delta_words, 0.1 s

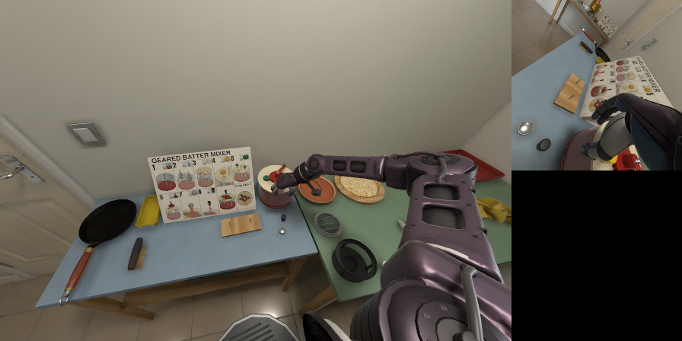R 108 542 422, 1 99 12, -99 0 10, 38, tips 13 14 105, 20 65 105, 5 65 105, -8 34 55, -18 33 50. Base. Head -21 44. Camera 707, 0 70 72, 100 0 0

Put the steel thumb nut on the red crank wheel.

R right 3 down 37 near 45 tipnear 4 cw 2 tipleft 1 open 1t500500500i500500500m500500500r500500500l500500500 B500500500
